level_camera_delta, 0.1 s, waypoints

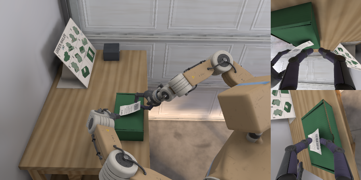R 26 872 865, -54 73 42, 69 67 -29, 19, tips 0 -19 146, 0 17 146. L -108 861 779, 14 67 73, -98 0 19, 14, tips 0 16 146, 0 -15 147. Base. Camera 1825, 1 67 74, 100 -1 0

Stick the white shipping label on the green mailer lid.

R502499501499500500501t500500500i500500500 L501500503500500500501t500500500i500500499 B500517484
